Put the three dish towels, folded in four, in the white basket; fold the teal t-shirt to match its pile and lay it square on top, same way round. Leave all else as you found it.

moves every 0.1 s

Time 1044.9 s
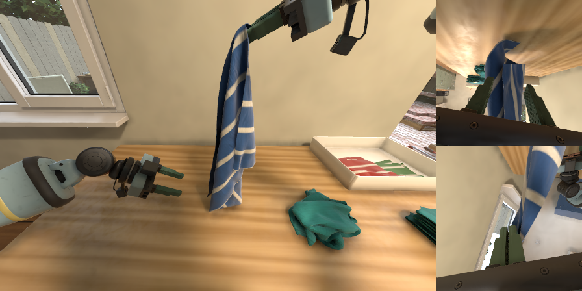C532 R511495336423542549473549417002e608512272 L470588330582554517491482598050e373563263 E500532

L508526502498501501500
L507521501498501502500
L505514501
L503507501
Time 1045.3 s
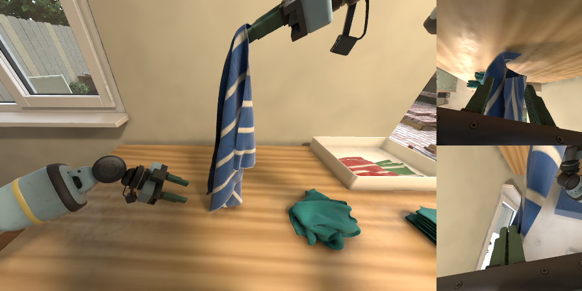C532 R511495336423542549473549417002e608512272 L473596331582556515493485599050e376566266 E500532

hold
L500500500
Le499497500
hold
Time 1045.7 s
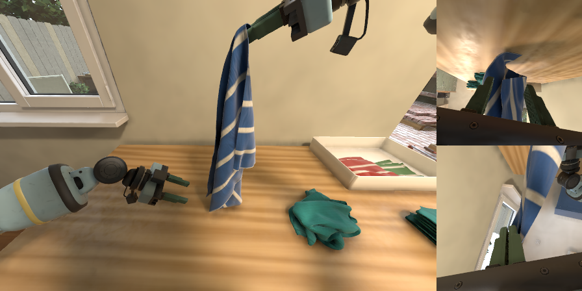C532 R511495336423542549473549417002e608512272 L473596331582556515493485599050e376566266 E500532

hold
hold
hold
hold
L500499498499497500500
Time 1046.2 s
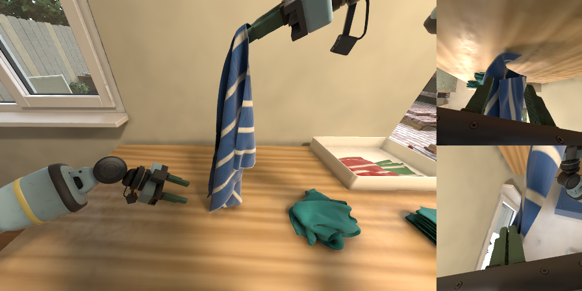C532 R511495336423541549473549417002e608512272 L473596331582556515492485599050e376566266 E500532

L501499495499493499497
L501498494499490498500
L501498493499487498500
L501497492499485498500
